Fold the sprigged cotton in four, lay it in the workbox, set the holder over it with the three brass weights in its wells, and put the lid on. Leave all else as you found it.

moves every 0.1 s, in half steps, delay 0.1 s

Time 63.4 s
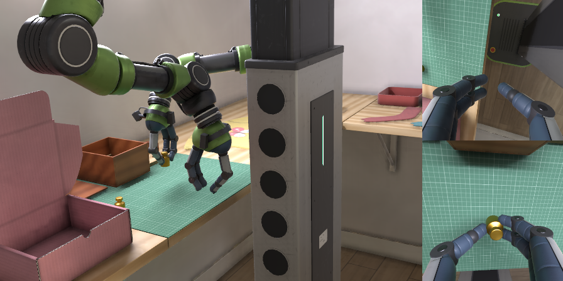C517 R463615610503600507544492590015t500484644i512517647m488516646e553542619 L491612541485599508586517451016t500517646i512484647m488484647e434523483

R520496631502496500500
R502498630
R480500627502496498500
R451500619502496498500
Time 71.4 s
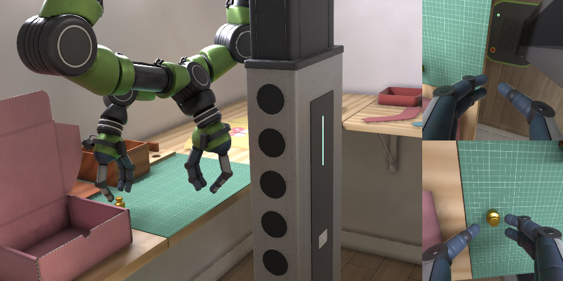C517 R435623564504600508548491587038t500472646i512527647m488527647e515542611 L491612541485599508586517451016t500517646i512484647m488484647e434523483

R502536500
R504532502
R504520502
hold
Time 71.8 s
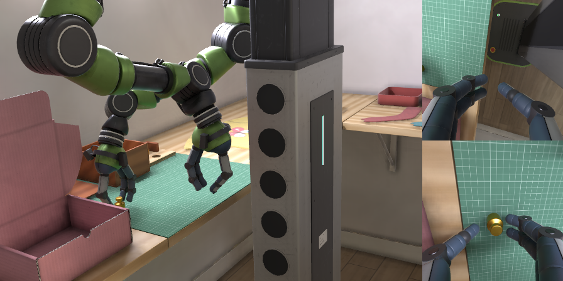C517 R435629564504600508547491587040t500471646i512528647m488528647e513541611 L491612541485599508586517451016t500517646i512484647m488484647e434523483

hold
hold
Rt500506500i500494500m500495500
hold
Rt500506500i500494500m500495500
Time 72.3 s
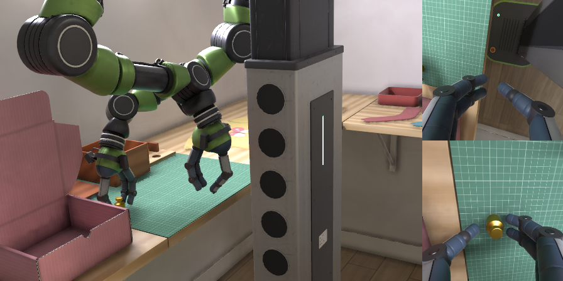C517 R435630564504600508548491587035t500474646i512525647m488526647e513541611 L491612541485599508586517451016t500517646i512484647m488484647e434523483

Rt500506500i500494500m500495500
Rt500506500i500494500m500495500
Rt500506500i500499500m500495500
Rt500506499i500500499m500495500
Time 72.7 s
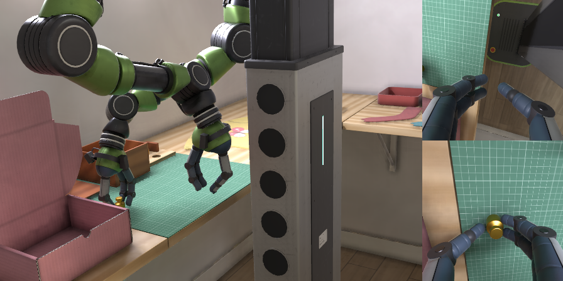C517 R435630564504600508548491587021t500481646i512520647m488520647e513541611 L491612541485599508586517451016t500517646i512484647m488484647e434523483

Rt500501499m500495500
Rm500498500
Rt500510496i500491497m500494497
Rt500518493i500486495m500489495
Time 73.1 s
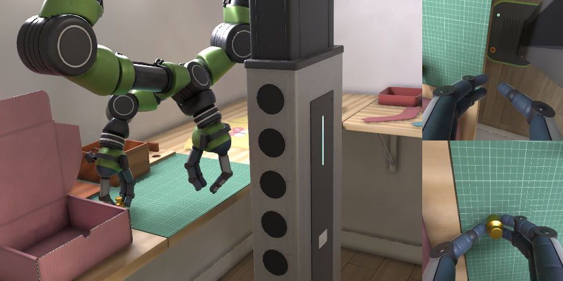C517 R436630564504600508548491587018t500483645i512520646m488517647e513541611 L491612541485599508586517451016t500517646i512484647m488484647e434523483

Rt500518492i500485495m500488495
Rt500517493m500488496
Ri500485495m500487495
R502488500i500484495
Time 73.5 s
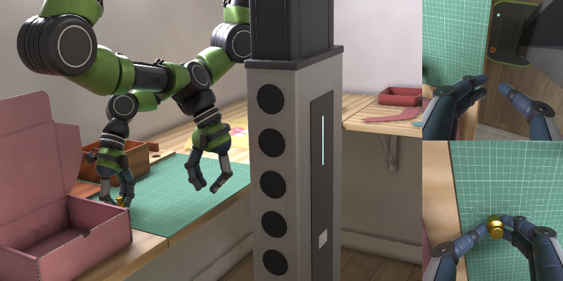C517 R435630564504600508548491587015t500485645i512520646m488516646e513541611 L491612541485599508586517451016t500517646i512484647m488484647e434523483

R502468500t500517493
R504448506m500486495
R509436518t500518492i500483494
R519438545500504500500t500519491i500482494m500485494
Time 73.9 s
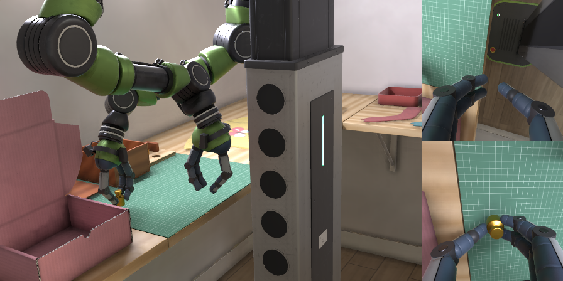C517 R436623565504600508548491588015t500485645i512519646m488516646e516542612 L491612541485599508586517451016t500517646i512484647m488484647e434523483

R532452579500508500500t500522490i500480493m500483493
R543472607500510500500t500522489i500480492
R548486623500510500500
R550492629500510500500
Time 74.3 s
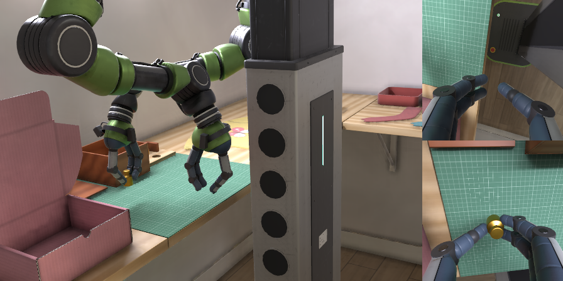C517 R442616581504600507552492585015t500486644i512519647m488516646e529544619 L491612541485599508586517451016t500517646i512484647m488484647e434523483

R550494629500512500500
R550494631502512500500
R550492631502512500500
R550492631502510500500
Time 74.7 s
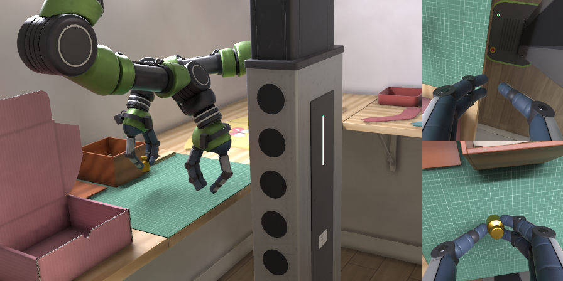C517 R450615604505600506558492581015t500486644i512519647m488516646e542543621 L491612541485599508586517451016t500517646i512484647m488484647e434523483

R550492629502510500500
R544494631502512500500
R532496637502512498500
R510498640502512498500
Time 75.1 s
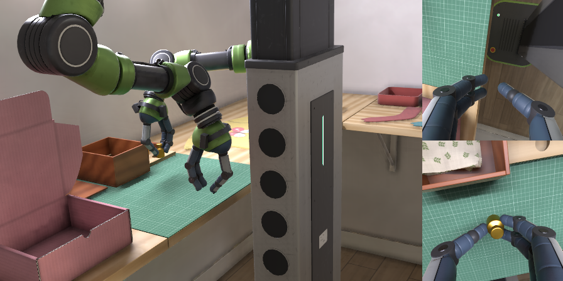C517 R458614627505600506563493577015t500486644i512519647m488516646e548542617 L491612541485599508586517451016t500517646i512484647m488484647e434523483

R486500640502512498500
R468502635502512500500
R456502629502512500500
R457512611
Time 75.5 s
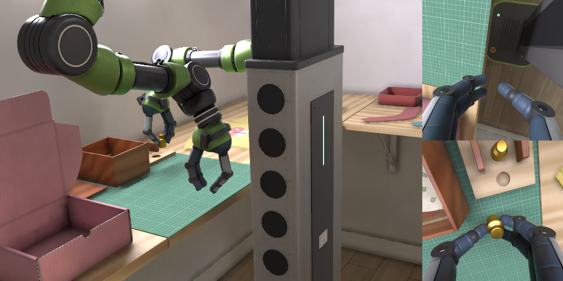C517 R454615651505600505569492572015t500486644i512519647m488516646e537544619 L491612541485599508586517451016t500517646i512484647m488484647e434523483

R466528585502506500500
R481544551
R493552524502502500500
R500544508
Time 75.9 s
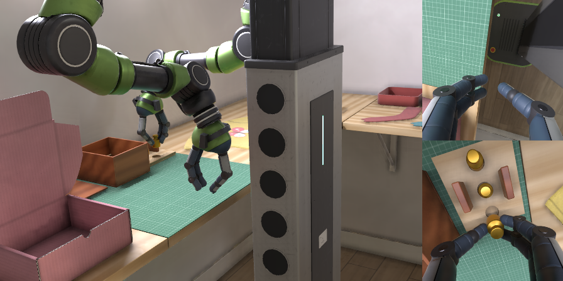C517 R449621662506600505571492570015t500486644i512519647m488516646e527543625 L491612541485599508586517451016t500517646i512484647m488484647e434523483

R502526500
hold
hold
Rt500521491i500479492m500483493
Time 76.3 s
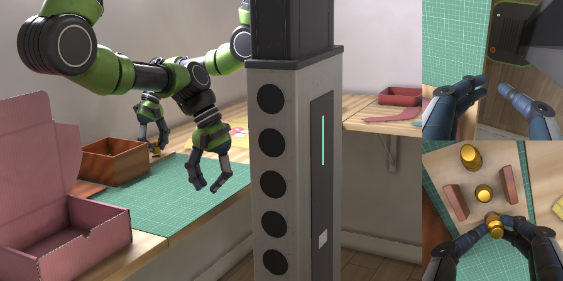C517 R449625662506600506571492570015t500486644i512519647m488516646e527543625 L491612541485599508586517451016t500517646i512484647m488484647e434523483

R502498500
R502502500
R500510500
R500516500
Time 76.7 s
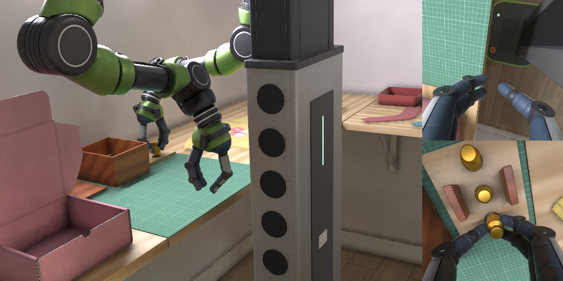C517 R449626663506600506571492570015t500485645i512519647m488515646e526543625 L491612541485599508586517451016t500517646i512484647m488484647e434523483

R500520500
R500516500
hold
hold
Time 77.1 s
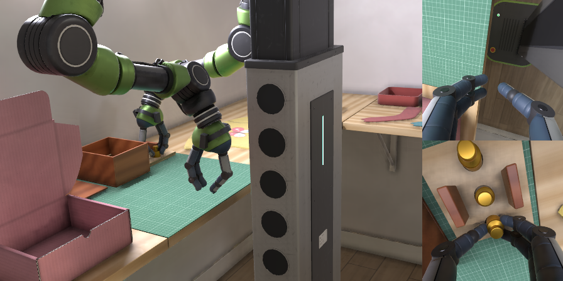C517 R448629663506600506571491570015t500485645i512519647m488515646e525543626 L491612541485599508586517451016t500517646i512484647m488484647e434523483

hold
R504494500494500506500t500516493i500484494m500487495
R506488504488500512500t500506498i500494498m500495498
R508482506484500516500t500499500i500501500m500501500
R508482506485500518500t500498500i500502500m500502500
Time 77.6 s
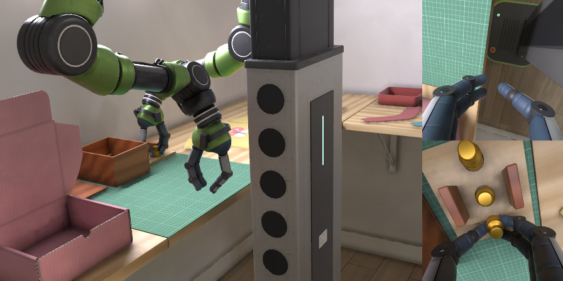C517 R449628663502600502571498570016t500484645i512520647m488516646e526543626 L491612541485599508586517451016t500517646i512484647m488484647e434523483

R506486504488500512500t500497500i500503500m500503500
Rt500497500i500504500m500504500
Rt500487500i500511500m500512500
R500500500t500479500i500518500m500520500
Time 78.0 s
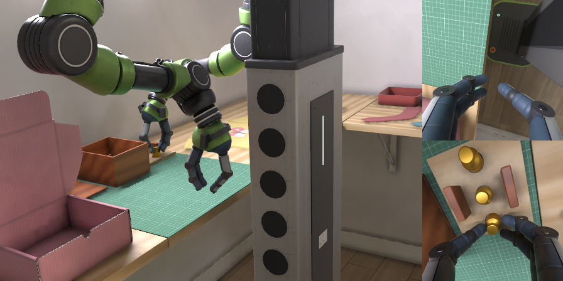C517 R449626663495600495571507570024t500480645i512524647m488520646e527543626 L491612541485599508586517451016t500517646i512484647m488484647e434523483

R490502508500494500500t500474500i500524499m500525500
R478502517500486500500t500473500i500526499m500527500
R467502525500480500500t500479500i500519500m500521500
R461504529500476500500t500487500m500513500
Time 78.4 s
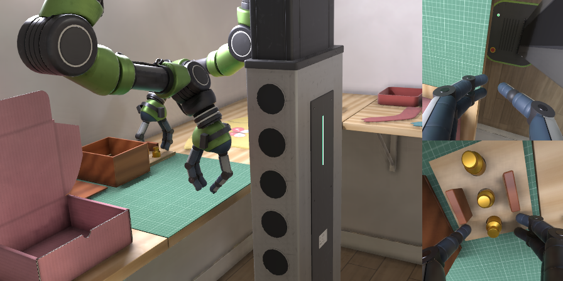C517 R447626665495600495567507573083t500450646i512551647m488548647e522543630 L491612541485599508586517451016t500517646i512484647m488484647e434523483

R459504529502476500500t500493500
R465504523502478500500t500498500
R476502515
R490500506500494500500
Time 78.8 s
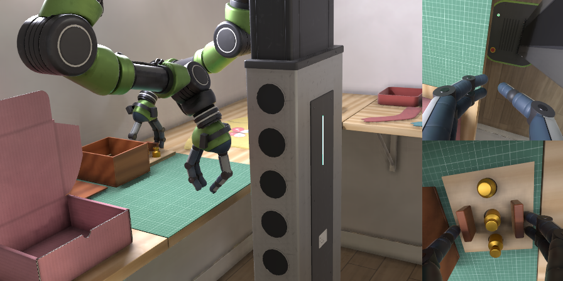C517 R440627670496600495557506582099t500441646i512557647m488557647e513540637 L491612541485599508586517451016t500517646i512484647m488484647e434523483

hold
hold
hold
Rt500503500i500497500m500496500
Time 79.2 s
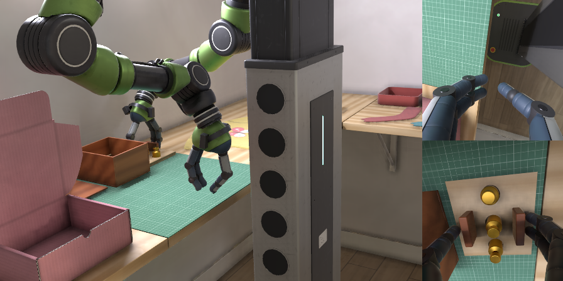C517 R439627670496600495555506583099t500441646i512558647m488557647e513540637 L491612541485599508586517451016t500517646i512484647m488484647e434523483

Rt500504500i500496500
Rt500504500m500495500
Rt500504500i500496500m500495500
Rt500504500i500496500m500495500
Rt500504500i500496500m500495500
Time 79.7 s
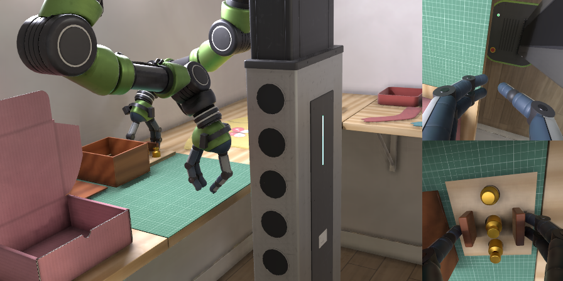C517 R439627670496600495555506583089t500446646i512553647m488552647e513540637 L491612541485599508586517451016t500517646i512484647m488484647e434523483

Rt500504500i500496500m500501500
Rt500499500i500496500m500501500
Rt500509500i500494500m500492500
Rt500519499i500486500m500484500
Rt500528497i500479499m500478499
hold
Rt500528496i500477498m500477498
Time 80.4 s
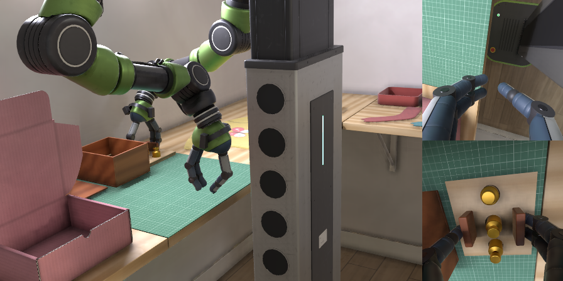C517 R439627670496600495555506583082t500451645i512550647m488550647e513540637 L491612541485599508586517451016t500517646i512484647m488484647e434523483

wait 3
R502494500
R502480500
R502462500
R500438502
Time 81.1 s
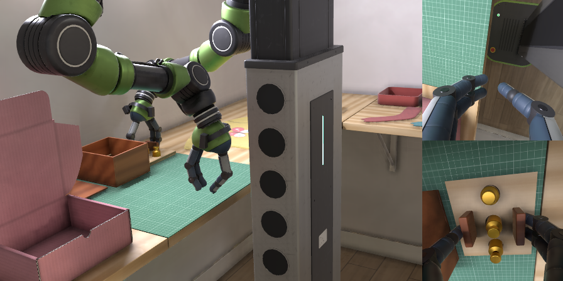C517 R439625670497600495555506583082t500451645i512550647m488550647e514540637 L491612542485599508586517451016t500517646i512484647m488484647e434523483

R498418502
R500402502
R500392498
R496392486
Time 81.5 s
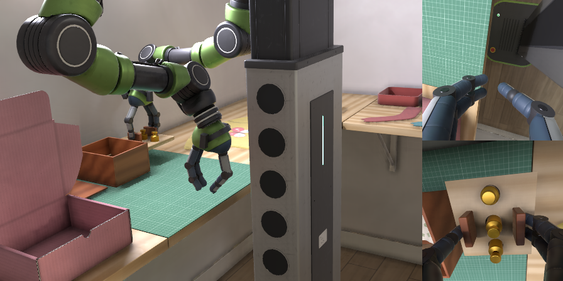C517 R439610671496600495556506583082t500451645i512550647m488550647e517541634 L491612541485599508586517451016t500517646i512484647m488484647e434523483

R487402470
R476434443
R466466419
R461492407
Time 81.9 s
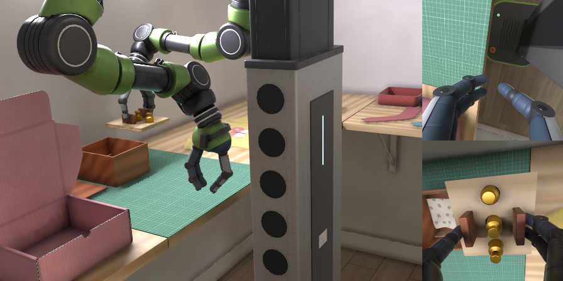C517 R435597662496600495556506583082t500451645i512550647m488550647e518542631 L491612541485599508586517451016t500517646i512484647m488484647e434523483

R459502407
R464508415
R468508425
R474508435
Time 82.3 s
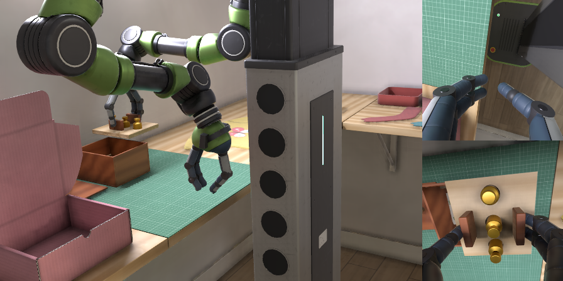C517 R428599647497600495555506583082t500451645i512550647m488550647e518542628 L491612541485599508586517451016t500517646i512484647m488484647e434523483

R476504447
R485500466
hold
hold
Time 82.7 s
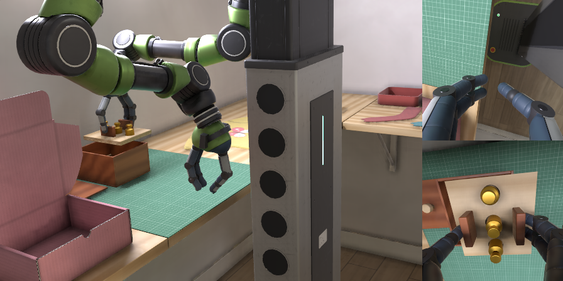C517 R424600640497600495556506583082t500451645i512550647m488550647e517542627 L491612541485599508586517451016t500517646i512484647m488484647e434523483

hold
hold
R502496500500498500500
R502496498
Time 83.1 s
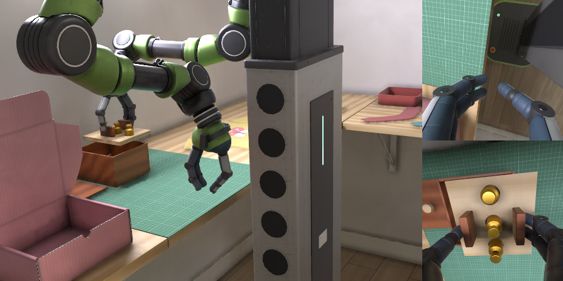C517 R424600640496600495555506583082t500451645i512550647m488550647e517542627 L491612541485599508586517451016t500517646i512484647m488484647e434523483

R494498486506500502500
R485500474512500502500
R479500465518500503500
R479498465518500503500
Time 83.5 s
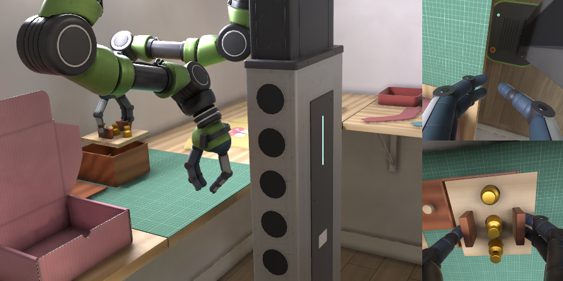C517 R422600636496600501555502584082t500451645i512550647m488550647e517542626 L491612541485599508586517451016t500517646i512484647m488484647e434523483

R485502474
R494506488506500502500
R500510498
R502512500
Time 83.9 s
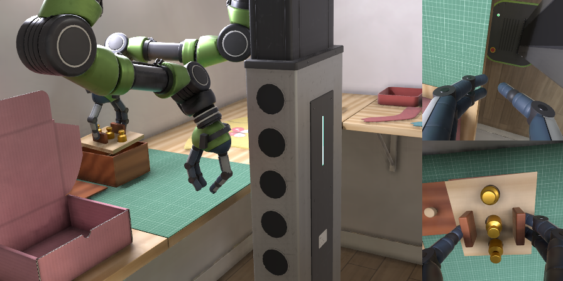C517 R420602633495600507555497584082t500451645i512550647m488550647e516542625 L491612541485599508586517451016t500517646i512484647m488484647e434523483

R504512496
R504508492
R504508492
R502512494
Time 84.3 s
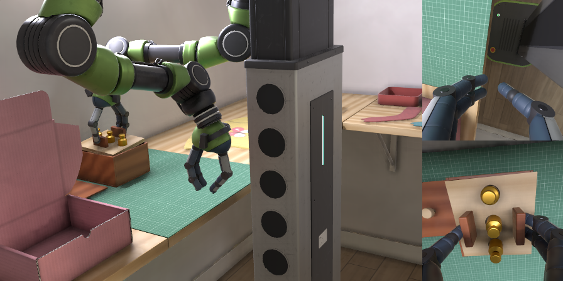C517 R420604632495600507555497583082t500451645i512550647m488550647e517542624 L491612541485599508586517451016t500517646i512484647m488484647e434523483

R500520496
R502526498498500500500
R500530502492500498500
R500534506486500496500
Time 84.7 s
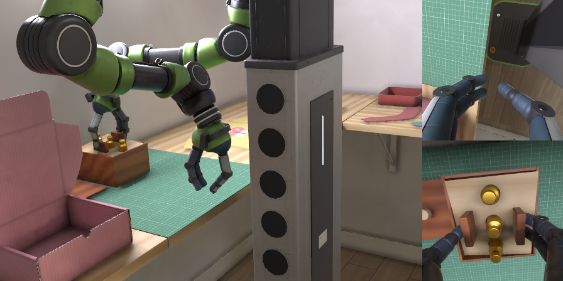C517 R420609632495600505555498583082t500451645i512550647m488550646e516542625 L491612541485599508586517451016t500517646i512484647m488484647e434523483

R502536508482500497500
R502536508484500498500
R502534504
R502530502496500500500
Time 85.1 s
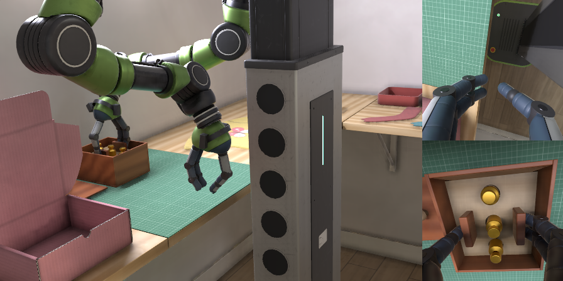C517 R419617633497600496555505583082t500451645i512550647m488550646e512541627 L491612541485599508586517451016t500517646i512484647m488484647e434523483

R502516500
hold
hold
hold
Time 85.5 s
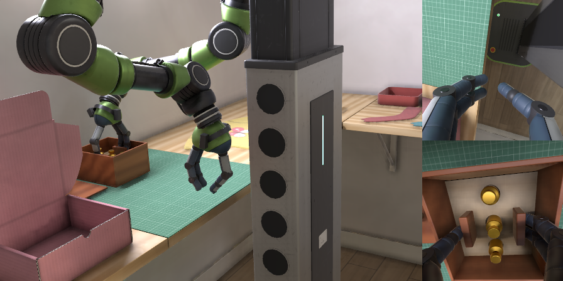C517 R419619633497600496555505583082t500451645i512550647m488550646e511541627 L491612541485599508586517451016t500517646i512484647m488484647e434523483

R502504500t500520498i500483499m500482499
Rt500507500i500494500m500494500
Rt500499500i500501500m500501500
Rt500498500i500502500m500502500
Rt500497500i500503500m500503500
hold
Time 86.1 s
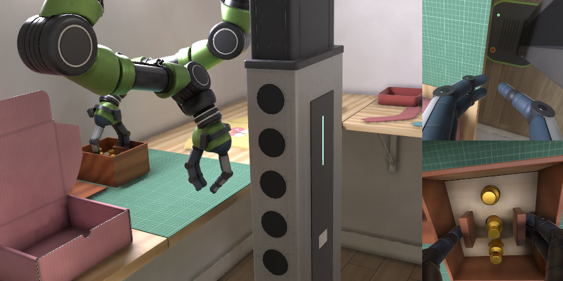C517 R419619633497600496555505583087t500449645i512552646m488552646e510541627 L491612541485599508586517451016t500517646i512484647m488484647e434523483

R504500500
hold
R504496500
R504480500
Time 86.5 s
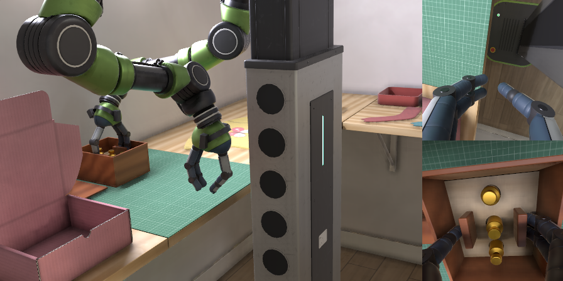C517 R419619633497600496555505583089t500447645i512554646m488553646e511541627 L491612541485599508586517451016t500517646i512484647m488484647e434523483

R502458500
R500436500
R494424494m500502500
R475432471502500498500t500499500i500499500m500499500
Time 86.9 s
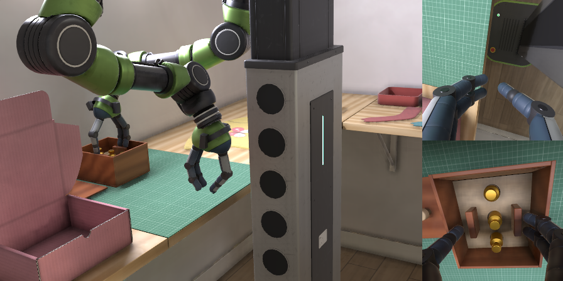C517 R419612633497600496555506583090t500447645i512554646m488554646e512541627 L491612541485599508586517451016t500517646i512484647m488484647e434523483

R456450443506500496500
R438474418508500494500
R429492402508500494500
R427500396508500496500
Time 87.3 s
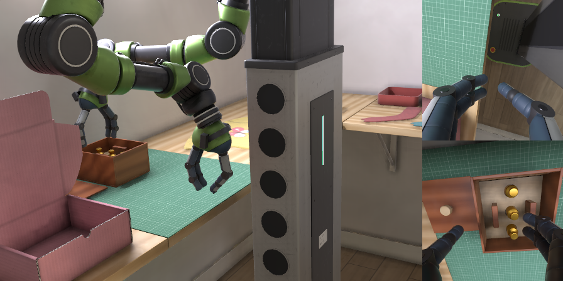C517 R409604620500600500555500583090t500446645i512553646m488553646e504539624 L491612541485599508586517451016t500517646i512484647m488484647e434523483

R429504396508500496500
R435510402508500496500
R444520414508500496500
R460538437
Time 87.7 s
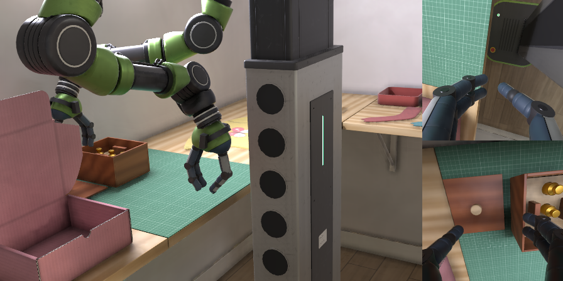C517 R397606603504600505555494583090t500446645i512553646m488553646e490533619 L491612541485599508586517451016t500517646i512484647m488484647e434523483

R475554461
R492560484
R498554498
R502534504
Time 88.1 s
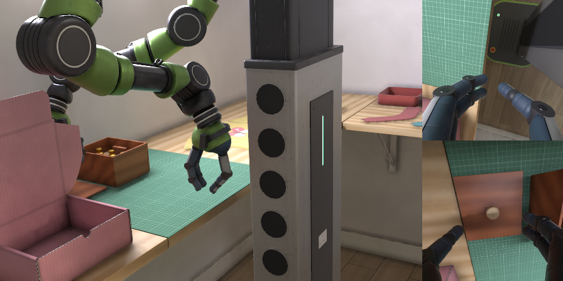C517 R394616598504600506555493583090t500446645i512553646m488553646e482528616 L491612541485599508586517451016t500517646i512484647m488484647e434523483

hold
hold
hold
R504498500
hold
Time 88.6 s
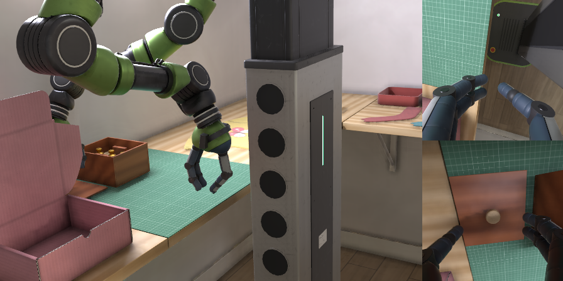C517 R394618598504600506555493583090t500446645i512553646m488553646e481528616 L491612541485599508586517451016t500517646i512484647m488484647e434523483

R504506502t500510500i500491500m500491500
R502520504t500514500i500487500m500487500
R502530506t500513500i500487500m500487500
R500536506t500513500i500488500m500488500
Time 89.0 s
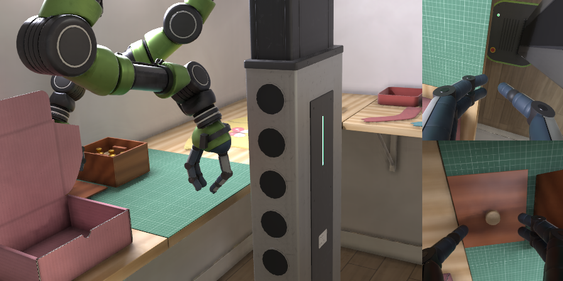C517 R394621599504600506555493583067t500458645i512542646m488542646e479526616 L491612541485599508586517451016t500517646i512484647m488484647e434523483

R498536504t500501500i500498500m500498500
R500536502t500507500i500495500m500495500
R502526502t500503500
Rt500505500i500495500m500495500
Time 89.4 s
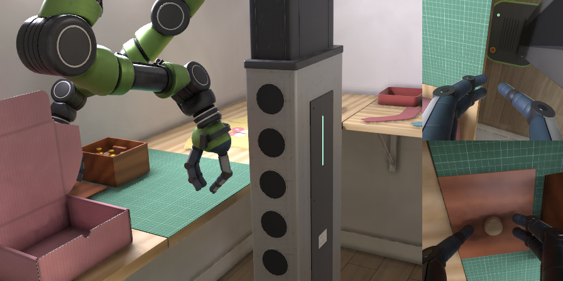C517 R393628599504600506555493583053t500466645i512536646m488536646e471520616 L491612541485599508586517451016t500517646i512484647m488484647e434523483

Ri500495500m500495500
R504498500t500509498i500493499m500493499
Rt500501500i500498500m500498500
R504498500t500506499i500495499m500496499
